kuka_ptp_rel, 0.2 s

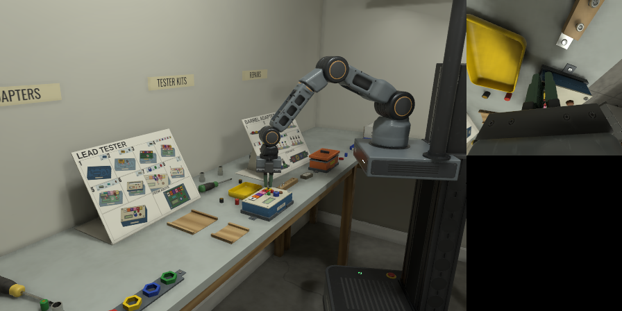R joints -21 57 85 3 37 -78, 545 191 59, 1 4 -100, -99 -10 -1, 8. Torso joints 584. Base. Camera 479 1469 540, 15 -95 -28, -99 -16 -1

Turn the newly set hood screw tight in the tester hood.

PTP_REL {A1 -0.46, A2 -0.87, A3 1.61, A4 -0.42, A5 -0.69, A6 24.42}
GRIP(0.0)
